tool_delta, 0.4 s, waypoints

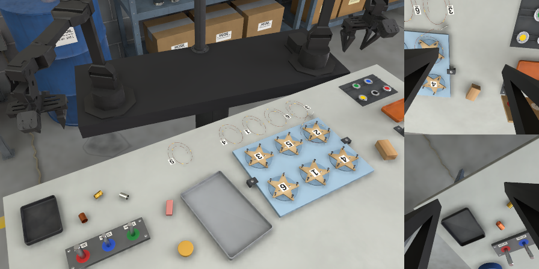R -440 676 651, 2 100 4, 98 -3 21, 66. L 511 595 950, -5 100 0, 96 5 27, 66. Camera 870, 0 73 68, 100 0 0

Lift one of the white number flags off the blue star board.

L498498510500499504487
